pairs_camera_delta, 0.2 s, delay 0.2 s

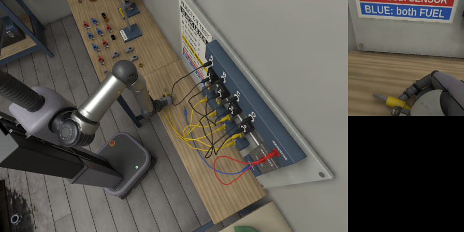R -45 -114 1148, -6 -36 93, 99 -15 0, 1, tips 14 30 103, 14 51 104, 6 36 56, -8 34 50. Base. Camera 1819, -8 -38 -92

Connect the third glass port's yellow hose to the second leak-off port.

position x=+6 y=+0 z=-46 rotation rx=-1.1 ry=+7.7 rz=+3.4 grip=-1 thumb thumb_x=-1 thumb_y=+4 thumb_z=+0 index index_x=+0 index_y=-5 index_z=-1 middle middle_x=+0 middle_y=+0 middle_z=-3 ring ring_x=+0 ring_y=+1 ring_z=-3 | base forward=+0 left=+0 turn_left=+0.0
